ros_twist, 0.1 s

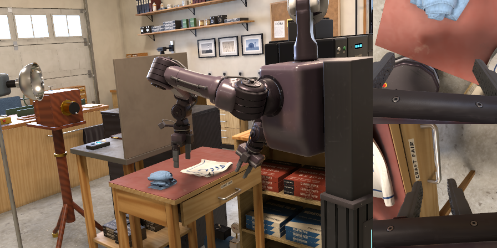R 473 -58 827, 48 14 -87, -83 -24 -50, 34. L 557 182 919, 7 4 -100, 57 -82 0, 110. Base. Camera -782 956 1372, 84 -51 -19, -53 -84 -8

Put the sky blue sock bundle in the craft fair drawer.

right_twist: {linear: {x: 0.073, y: 0.030, z: -0.193}, angular: {x: -0.01, y: -0.09, z: 0.02}}
right_gripper: {position: 0.034}
left_twist: {linear: {x: 0.179, y: 0.139, z: -0.049}, angular: {x: 0.14, y: -0.16, z: -0.76}}
left_gripper: {position: 0.110}
cmd_vel: {linear: {x: 0.000, y: 0.000}, angular: {z: 0.00}}
